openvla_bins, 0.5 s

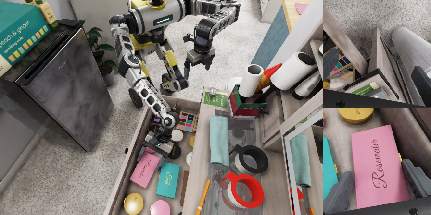R -54 230 724, -43 87 25, -89 -46 8, 74. L 163 -165 802, 1 56 83, 86 -42 28, 110. Camera 1397, -1 -56 -83

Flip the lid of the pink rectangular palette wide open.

137 125 125 140 77 125 151 128 128 128 128 128 128 255
